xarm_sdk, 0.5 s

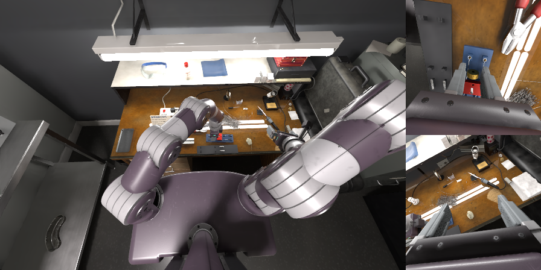R 325 -376 279, 77 -19 -62, -30 -95 -9, 94. L 442 -92 35, -1 1 -100, 100 -9 -1, 31. Base. Camera 6 -6 873, 47 -2 -88, -5 -100 0
right.set_servo_cartesian([324.8, -375.6, 278.5, -172.0, -51.6, -23.9])
right.set_gripper_position(850)
left.set_servo_cartesian([442.3, -92.2, 35.4, -179.5, -0.6, 84.7])
left.set_gripper_position(283)
base.move(0.0, 0.0, 0.0)

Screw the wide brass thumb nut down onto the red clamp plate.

right.set_servo_cartesian([324.9, -375.8, 278.4, -172.0, -51.6, -23.8])
left.set_servo_cartesian([443.4, -91.9, 35.8, -179.4, -0.7, 84.7])
left.set_gripper_position(211)
base.move(-0.1, 0.0, 0.0)
